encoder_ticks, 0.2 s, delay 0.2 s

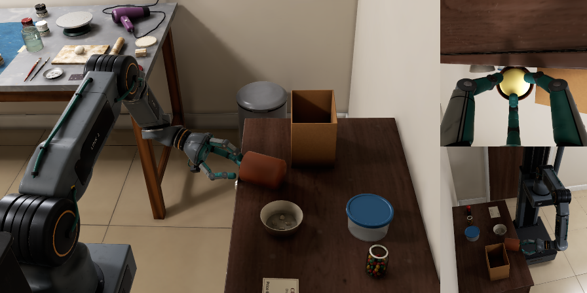R joints 7 73 80 -102 100 63, 531 -296 35, -35 -90 -26, 76 -43 48, 42, tips 0 -29 147, 25 14 147, -25 14 147. Torso joints 520. Camera -516 -436 921, 78 13 -61, 11 -99 -8
2130,2882,2953,891,3183,2764,42,0,-29,147,25,14,147,-25,14,147,520

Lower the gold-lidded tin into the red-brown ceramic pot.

2132,2881,2956,889,3180,2765,43,0,-29,147,25,15,147,-26,15,147,520
